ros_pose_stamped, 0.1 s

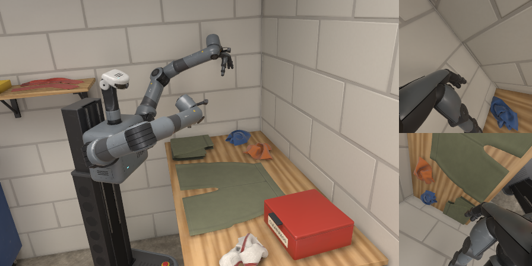R 335 248 369, -30 95 4, -5 3 -100, 96, tips 17 -13 122, 29 106 123, 6 107 125, -18 107 121. L 431 638 501, 2 17 -99, -18 -97 -17, 96, tips 17 13 122, 29 -106 123, 6 -107 125, -18 -107 121. Base. Camera 849 -1147 844, -30 88 -37, 95 30 -6
right_pose: {position: {x: 0.3353, y: 0.2480, z: 0.3694}, orientation: {x: -0.686, y: -0.090, z: 0.123, w: 0.712}}
right_gripper: {position: 0.0960}
right_thumb: {thumb_x: 0.0169, thumb_y: -0.0127, thumb_z: 0.1219}
right_index: {index_x: 0.0291, index_y: 0.1060, index_z: 0.1235}
right_middle: {middle_x: 0.0056, middle_y: 0.1070, middle_z: 0.1246}
right_ring: {ring_x: -0.0180, ring_y: 0.1069, ring_z: 0.1211}
left_pose: {position: {x: 0.4311, y: 0.6376, z: 0.5006}, orientation: {x: -0.992, y: 0.089, z: -0.003, w: 0.085}}
left_gripper: {position: 0.0960}
left_thumb: {thumb_x: 0.0169, thumb_y: 0.0126, thumb_z: 0.1220}
left_index: {index_x: 0.0291, index_y: -0.1060, index_z: 0.1235}
left_middle: {middle_x: 0.0056, middle_y: -0.1069, middle_z: 0.1246}
left_ring: {ring_x: -0.0180, ring_y: -0.1070, ring_z: 0.1210}
base: {forward: 0.0000, left: 0.0000, turn_left: 0.000}

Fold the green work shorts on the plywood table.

right_pose: {position: {x: 0.3294, y: 0.2805, z: 0.3759}, orientation: {x: -0.630, y: 0.159, z: 0.219, w: 0.727}}
right_thumb: {thumb_x: 0.0168, thumb_y: -0.0127, thumb_z: 0.1219}
right_index: {index_x: 0.0291, index_y: 0.1059, index_z: 0.1235}
right_ring: {ring_x: -0.0180, ring_y: 0.1068, ring_z: 0.1211}
left_pose: {position: {x: 0.4313, y: 0.6375, z: 0.5004}, orientation: {x: -0.992, y: 0.089, z: -0.003, w: 0.085}}
